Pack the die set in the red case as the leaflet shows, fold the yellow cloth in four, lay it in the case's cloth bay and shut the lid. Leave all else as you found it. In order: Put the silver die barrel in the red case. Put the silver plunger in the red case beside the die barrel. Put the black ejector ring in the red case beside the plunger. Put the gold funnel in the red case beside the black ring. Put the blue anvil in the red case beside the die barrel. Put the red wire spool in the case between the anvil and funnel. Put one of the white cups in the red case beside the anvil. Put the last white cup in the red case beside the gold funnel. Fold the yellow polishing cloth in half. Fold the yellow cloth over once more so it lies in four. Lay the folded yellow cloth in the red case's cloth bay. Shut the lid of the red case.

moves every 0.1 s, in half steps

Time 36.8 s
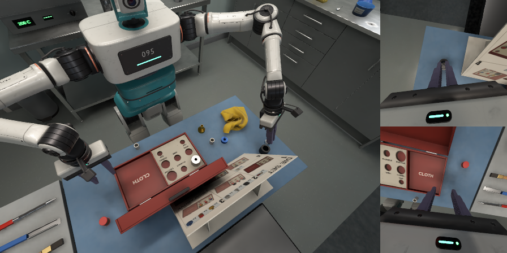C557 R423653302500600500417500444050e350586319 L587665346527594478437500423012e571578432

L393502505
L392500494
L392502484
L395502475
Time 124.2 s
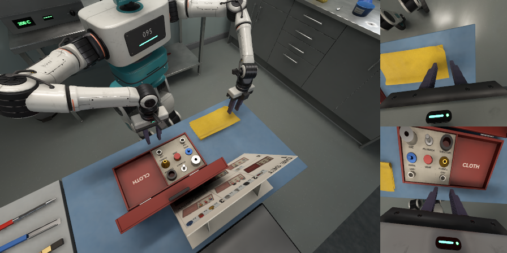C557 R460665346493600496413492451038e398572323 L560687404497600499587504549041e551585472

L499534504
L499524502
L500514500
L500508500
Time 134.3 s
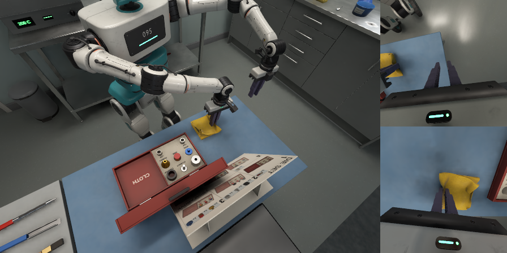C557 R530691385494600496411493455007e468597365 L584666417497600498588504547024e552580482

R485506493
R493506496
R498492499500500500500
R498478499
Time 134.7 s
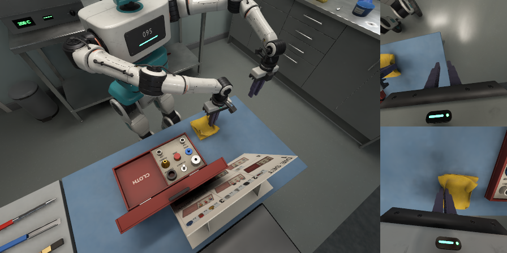C557 R529690384493600496411492455004e467596363 L584667417497600498588504547024e552580482

R500470500
R500470500
R500480500
hold
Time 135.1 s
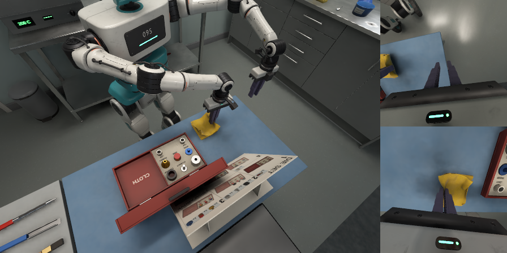C557 R529685384493600497411492455004e467593362 L584667417497600498588504547024e552580482

hold
hold
R500498500
R500480500
R498456499
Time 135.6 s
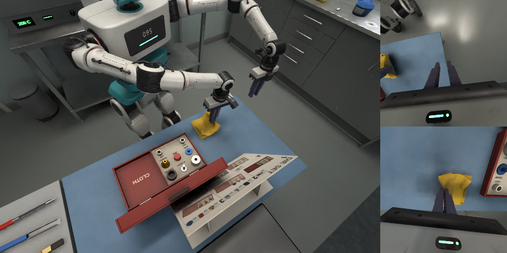C557 R529681384493600497411492455004e467592362 L584667417497600498588504547024e552580482

R494434495
R489418491501498498500
R485406484503496497500e468432470
R476402479504494495500e457432461
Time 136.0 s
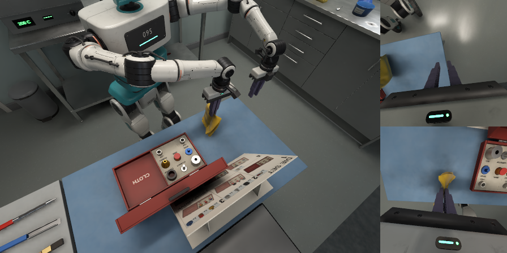C557 R526663381496600498412495453004e462580357 L584667417496600498588504547024e552580482

R465406470505494494500
R455414461504494495500
R444434449503496497500
R433456440501498498500
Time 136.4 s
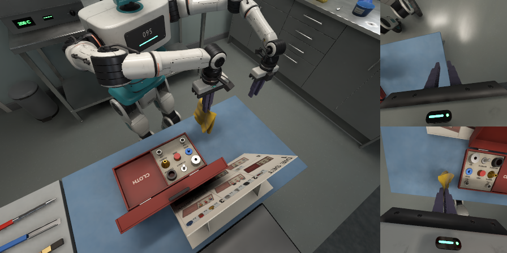C557 R515646372501600500414500450004e449569345 L584667417496600498588504547024e552580482

R424476432
R420490428e415488448
R418498427e414494452
R420498428e413502457
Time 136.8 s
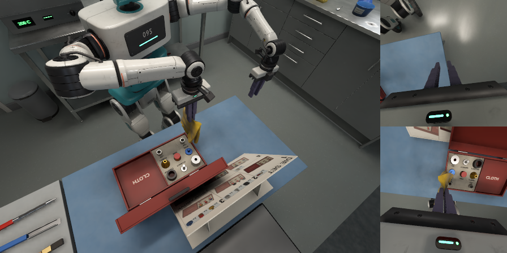C557 R498643356501600500414501449004e429566332 L584667417496600498588504547024e552580482

R419500425e411506462
R419498425e410508470
R420498428e410512475
R421498429e411514481
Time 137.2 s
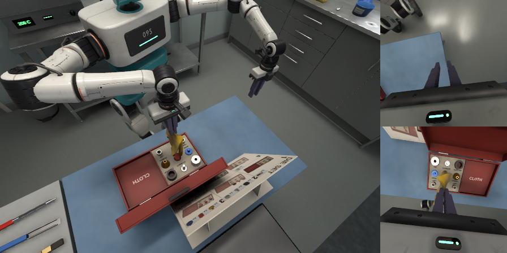C557 R480643340501600500414501449004e409568325 L584667417496600498588504547024e552580482

R420498428e414520486
R420498428e413518494 L500500500
R420498428
R418496429
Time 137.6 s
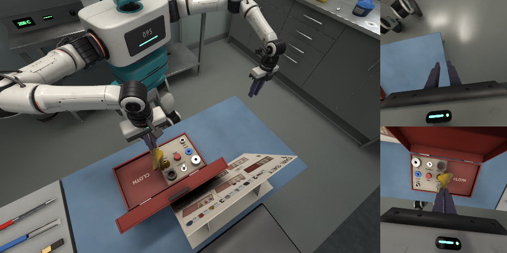C557 R464642326501600500414501449004e389573323 L584667417496600498588504547024e552580482

R417498431
R416498435
R412498440
R411498441
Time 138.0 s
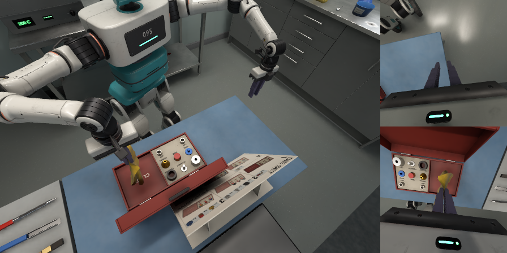C557 R443642310501600500414501449004e371580326 L584667417497600498588504547024e552580482

R409500443
R408502444
R410510446
R414516449
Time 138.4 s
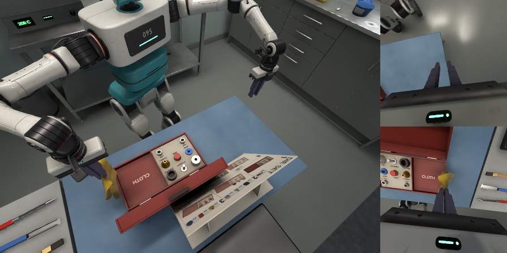C557 R425643299501600500414501449004e358588331 L584667417497600498588504547024e552580482

R433524461
R458526475
R481516489
R495504496
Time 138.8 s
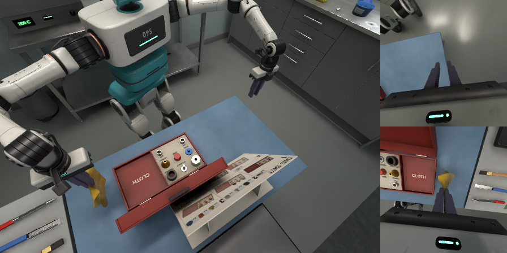C557 R415647293500600500414500449004e353593334 L584667417497600498588504547024e552580482

R500500500
hold
hold
hold
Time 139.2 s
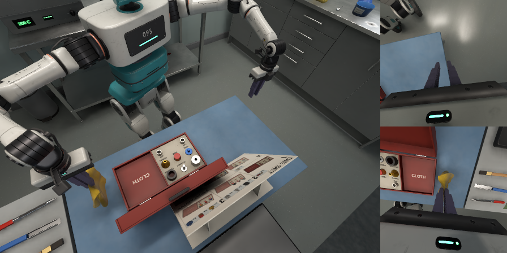C557 R415647293500600500414500449004e353593334 L584667417497600498588504547024e552580482

hold
hold
hold
hold
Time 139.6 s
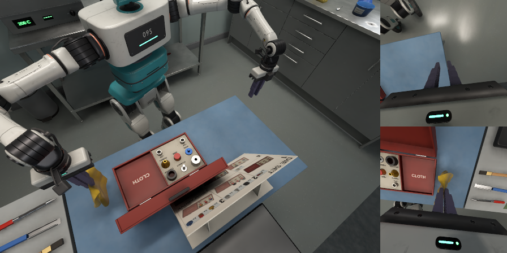C557 R415647293500600500414500450004e353593334 L584667417497600498588504547024e552580482

hold
hold
R501520498
R503544500
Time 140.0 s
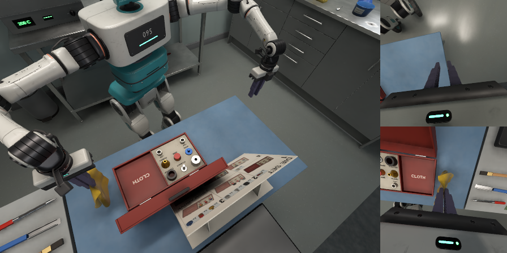C557 R415650293500600500414500449004e353593334 L584667417497600498588504547024e552580482

R506566505
R515576510
R539566523
R562550535
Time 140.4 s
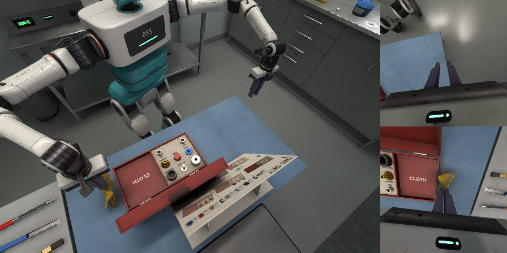C557 R421665297500600500414500450004e354593333 L584666417497600498588504547024e552580482

R574538543
R577534545e549482474
R574534546e555480473
R571534543e559486474
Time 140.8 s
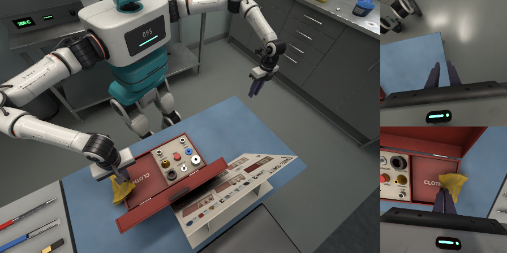C557 R436672306499600500414499450004e366589327 L584667417497600498588504547024e552580482

R570538542e559490477
R567540539e566496478
R555538532e553498485
R540536524e543500490
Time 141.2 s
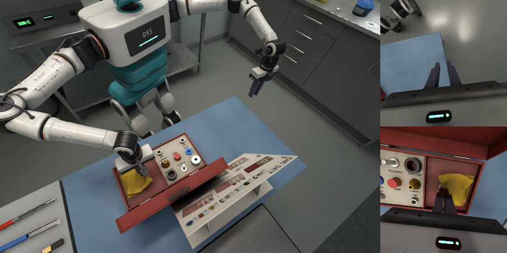C557 R451682315499600500414499450004e380588322 L584667417497600498588504547024e552580482

R527532515
R519528509501500498520
R509518505
hold
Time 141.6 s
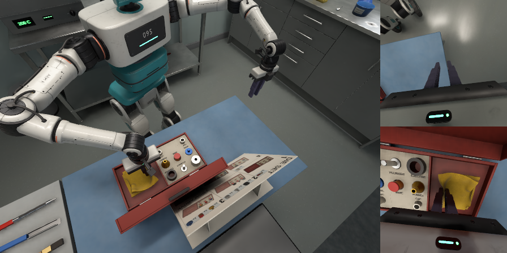C557 R454687317500600500414500450019e386589321 L584667417497600498588504547024e552580482

hold
hold
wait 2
R506498502
R512494505
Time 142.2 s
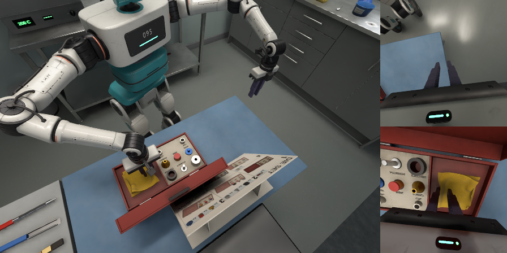C557 R454687317500600500414500450024e386589321 L584667417497600498588504547024e552581482

R515494507
R513492509
R507480504
R504462498
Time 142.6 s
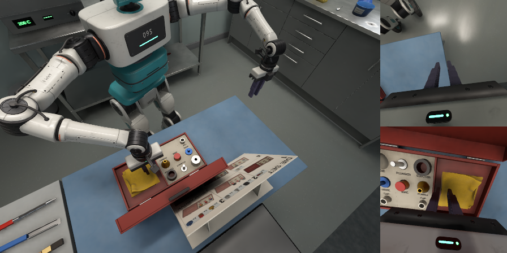C557 R457684318500600500414500450024e388588321 L584667417497600498588504547024e552581482

R507444495
R515428489498500499540
R525420480498500499540
R535416472498500499540e523468501
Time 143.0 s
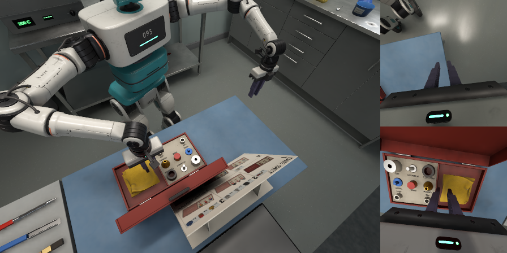C557 R461669315501600499414501450024e387584321 L584667417497600498588504547024e552581482

R539416467497500500540e530464502
R540416466496500499540e534466503
R541416464496500499540e536468505
R543416463496500499536e539466507
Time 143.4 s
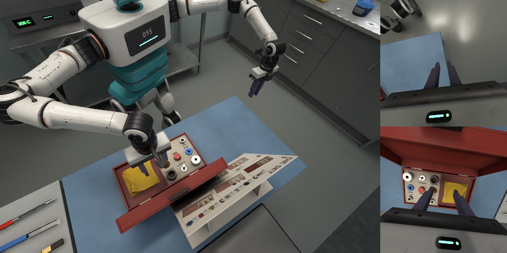C557 R469650308502600497414500450064e394576322 L584667417497600498588504547024e552580482

R544422459
R548428451497500497500
R550436443
R551442435496500499500
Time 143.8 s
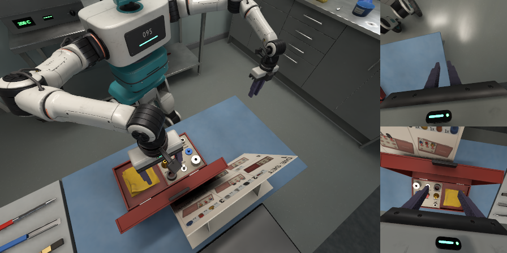C557 R480634297503600496414501450097e406571324 L584667417497600498588504547024e552580482

R552450434496500499500
R548460436494500498500
R535480451
R521498470
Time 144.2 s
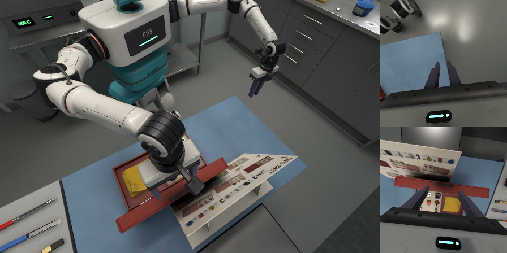C557 R489625285504600494414501449097e424570328 L585667417497600498588504547024e552580482

R510504485
R502506494
hold
hold
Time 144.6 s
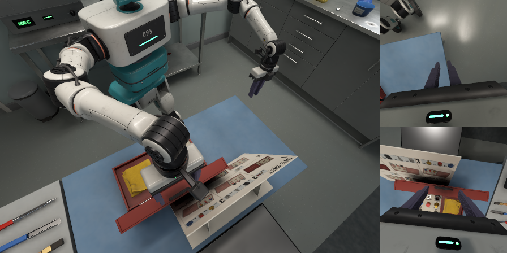C557 R491626283504600493414500449097e426571329 L584667417497600498588504547024e552580482

hold
R500516500
R500534500
R498542499
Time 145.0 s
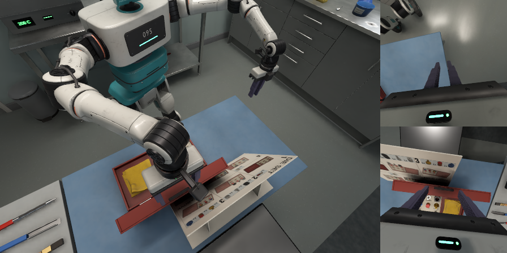C557 R491629283504600493414500449097e425572328 L584667417497600498588504547024e552580482

R500538500
R500522500
R500506500
hold
R500500500500500500470
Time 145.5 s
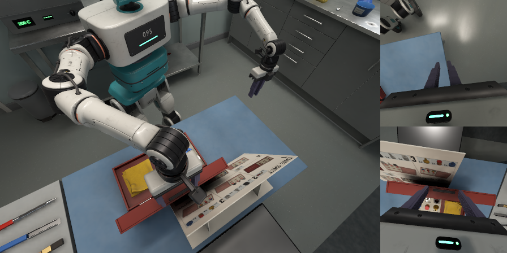C557 R491635283504600493414500450097e424574327 L584667417497600498588504547024e552580482

hold
hold
hold
hold
hold
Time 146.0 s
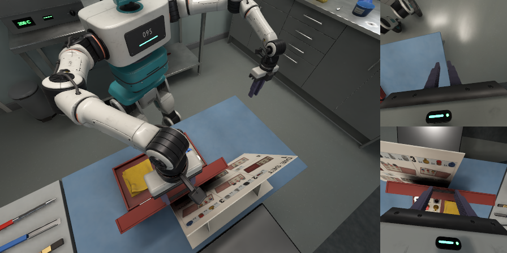C557 R491635283504600492414500450070e424574327 L584667417497600498588504547024e552580482

R500500500500500500495
hold
R500498503500500500494
R494494513
R485488527
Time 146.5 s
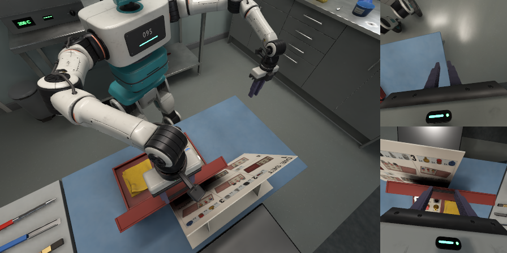C557 R490634283505600492414500450070e422574327 L584667417497600498588504547024e552580482

R472484547
R463482564e433476492
R456486575e429478494
R453492581e430488495
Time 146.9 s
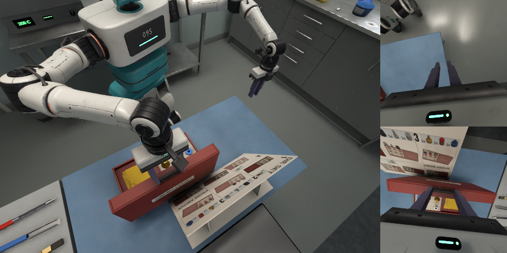C557 R481630298506599491414500450070e407569325 L584667417496600498588504547024e552580482

R451502584e437496496
R452510586e443500498
R454520584e448504500
R453528581e453510499
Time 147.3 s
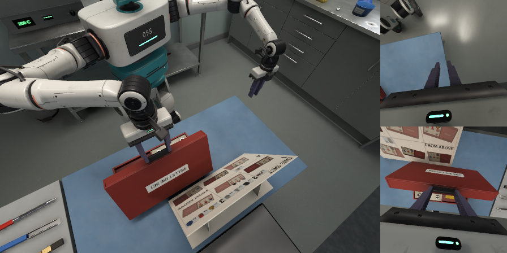C557 R470633316506599491414500449070e393569324 L584667417496600498588504547024e552580482

R456536578e460512500
R459544575
R461554572
R464560566505500504500
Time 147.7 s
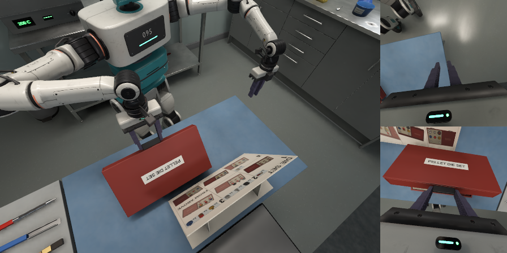C557 R462642330506599492414501450070e384573324 L584666417497600498588504547024e552580482

R468568562508500507500
R470574556509500508500
R475576547509500508500e508518494
R480576541509500508500e518512494
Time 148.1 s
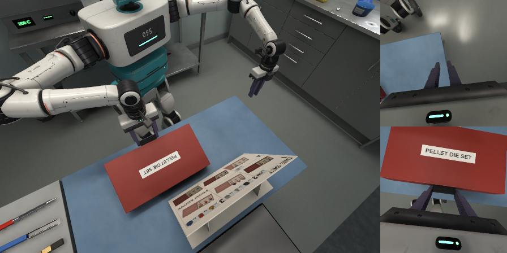C557 R454660343502600498414501449070e382579323 L584666417497600498588504547024e552580482

R487568531509500508500e519516493
R490560523509500505500
R494550516507500504500
R498540511
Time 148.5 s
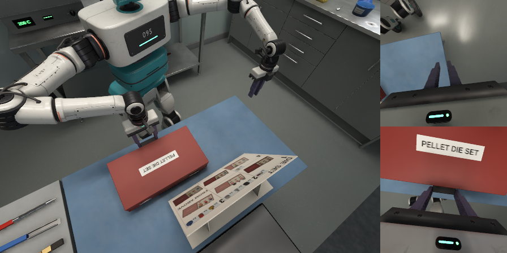C557 R452671347499600502414500449070e385583322 L584667417497600498588504547024e552580482

R501530508504500501500
R500522506504500501500
R502514504
R503510503
